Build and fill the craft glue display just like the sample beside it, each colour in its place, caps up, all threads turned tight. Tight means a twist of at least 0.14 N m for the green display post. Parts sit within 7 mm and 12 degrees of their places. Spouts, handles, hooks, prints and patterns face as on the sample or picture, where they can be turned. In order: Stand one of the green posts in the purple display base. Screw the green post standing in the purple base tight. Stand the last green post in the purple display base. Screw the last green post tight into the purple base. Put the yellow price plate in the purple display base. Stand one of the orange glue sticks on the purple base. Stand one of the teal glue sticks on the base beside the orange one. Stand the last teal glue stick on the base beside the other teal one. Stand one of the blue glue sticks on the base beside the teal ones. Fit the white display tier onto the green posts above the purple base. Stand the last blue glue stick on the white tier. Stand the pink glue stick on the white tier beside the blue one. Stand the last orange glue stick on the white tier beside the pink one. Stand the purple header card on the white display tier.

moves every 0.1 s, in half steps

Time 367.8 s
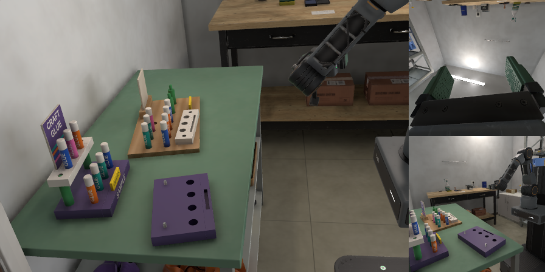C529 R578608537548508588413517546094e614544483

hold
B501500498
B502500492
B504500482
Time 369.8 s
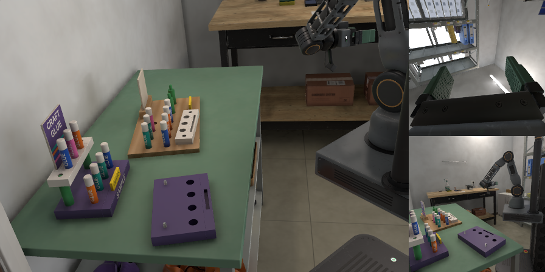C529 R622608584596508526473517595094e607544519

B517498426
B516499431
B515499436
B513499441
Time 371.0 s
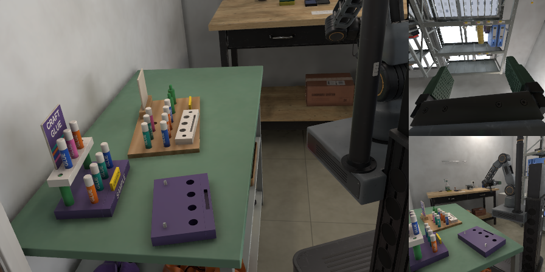C529 R650608591599508490509517598094e614544537

B503499514
B506499524
R498500500 B508500533
B511500542
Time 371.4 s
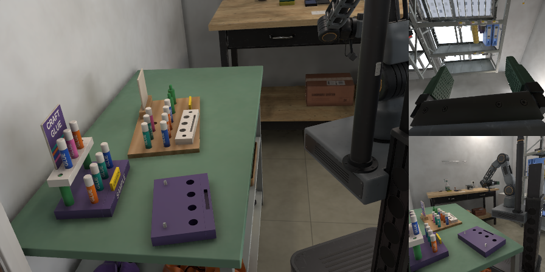C529 R643608595600508497502517599094e612544539

B513500550
B515500557
B516500565
B518501572
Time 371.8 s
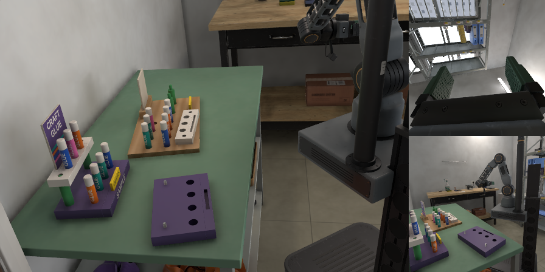C529 R625608603599508513486517598094e604544542

R498500500 B519501578
B520501582
B521501585
B522502588
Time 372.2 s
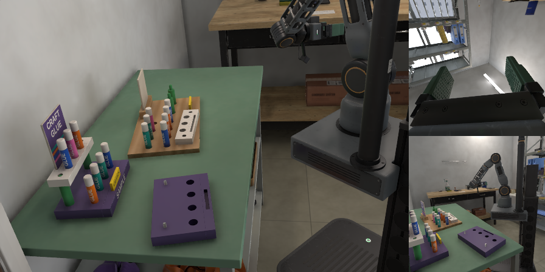C529 R599608609593508535464517592094e593544545

B523502591
B523502591
B523502589
B522502588
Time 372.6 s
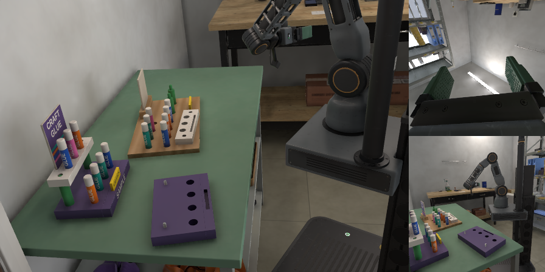C529 R570608608582508557442517580094e579544545

B522502585
B521502581
B520502576
B518502571
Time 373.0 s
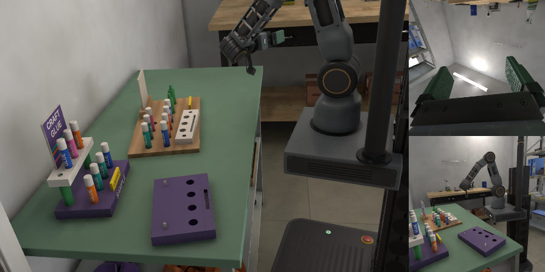C529 R544608602566508574426517565094e567544542

B516502564
B515502556
B513501548
R500500502 B511501540
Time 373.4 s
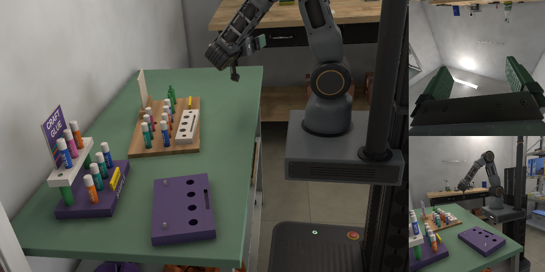C529 R527608593554508584416517552094e559544538

B509501531
B507501523
B504501513
B501501505
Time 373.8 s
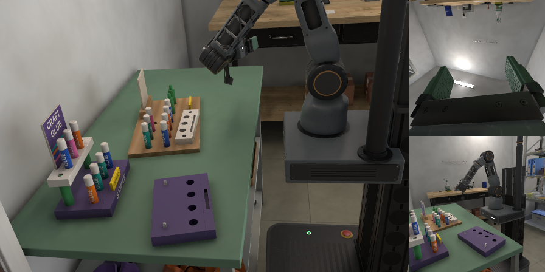C529 R520608590548508587413517547094e556544536

R502500501
hold
hold
hold
R500504502497506505500 B500500500
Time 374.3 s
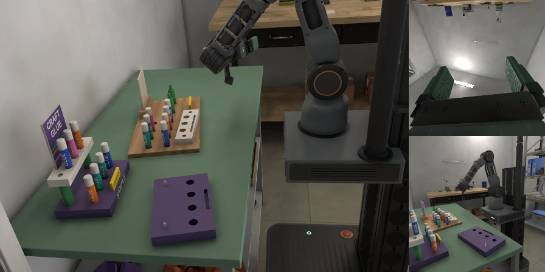C529 R521608590548508587413517547094e556544536

R499512506491514512500
R494530510484524526500
R486548509479536540460
R468560505475544549460
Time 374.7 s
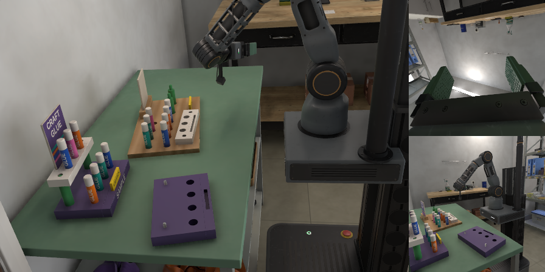C529 R520614591560527576421507560094e552545538

R449564504472548556460
R430564500473548560460
R411562498476548563460
R391554499478548565500
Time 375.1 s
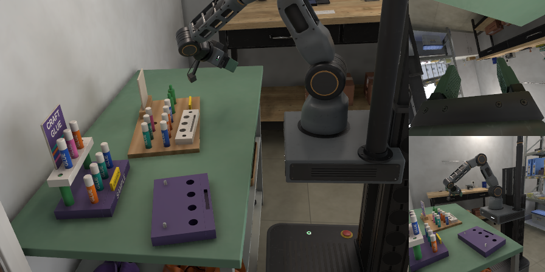C529 R505627591561566544448492585061e543550545

R375546502479548567500
R356536507479548569500
R343528512479548569500
R340520517481542566500
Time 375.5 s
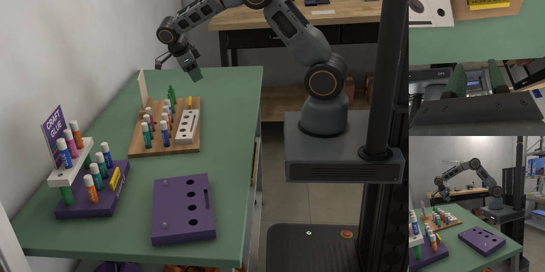C529 R475636592532594513487491599039e532559553

R349516521484538561500
R391516517488526544500
R441518512493514524500
R476512504498504511500
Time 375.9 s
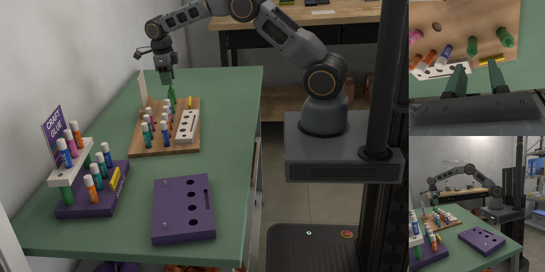C529 R451639596502600500509500600039e524568559

hold
R500502498
hold
R500500500
hold
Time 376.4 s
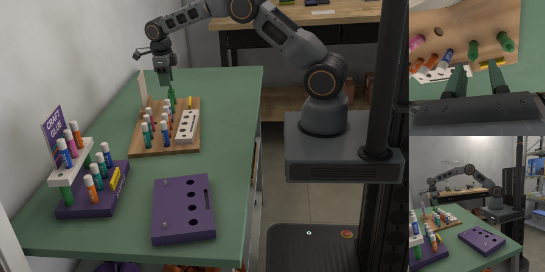C529 R451640596500600500509500600039e524568559

R501508498
R502522491
R503538487
R504554489
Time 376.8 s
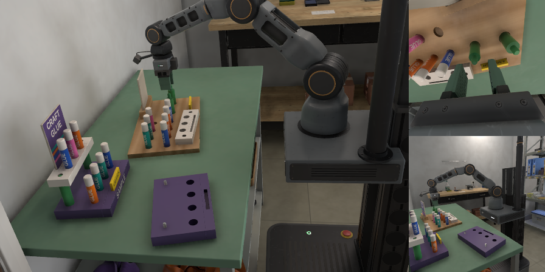C529 R451644594500600500509500600039e523569558

R501562494
R500564498
R500556500
R500542500
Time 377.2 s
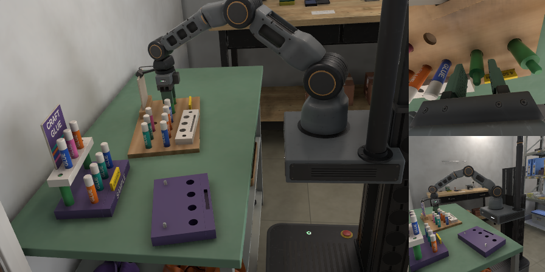C529 R451657593500600500509500600039e521572559

R500526500500500500480
R500510500
hold
hold
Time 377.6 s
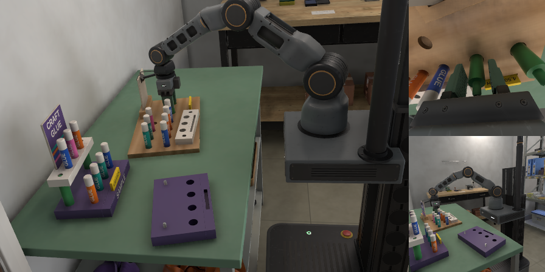C529 R451661593500600500509500600037e520574560

hold
hold
hold
hold
R500492500
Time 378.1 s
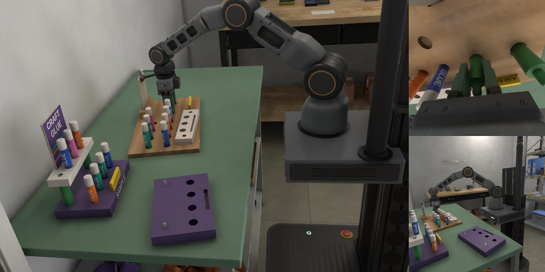C529 R451661593500600500509500600025e520574560

R500478500
R502454500
R501428498
R501406485500492500500
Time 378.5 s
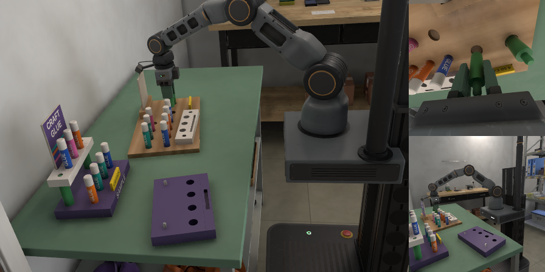C529 R451649593500600500509500600025e522570559

R501390467500480500500
R504396437500462500500
R505420406500442500500
R506448384500428500500
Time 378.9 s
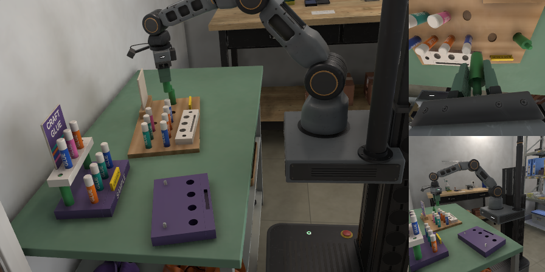C529 R452629577499600501475499597025e529560551

R505468373500422498500
R506480369498420499500
R506484367498420499500
R506484367500418500500
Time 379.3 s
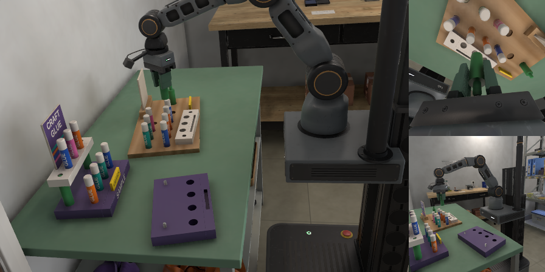C529 R454625549500600500425500566025e535554539

R506484367500418500500
R506488367498418499500
R504492370498420499500
R504500368500420500500
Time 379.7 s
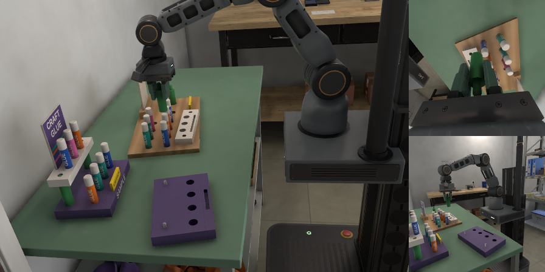C529 R455622521500600500401500511025e537552530

R504508368500420500500
R504516368498418500500
R504524370498420500500
R505530372498422500500
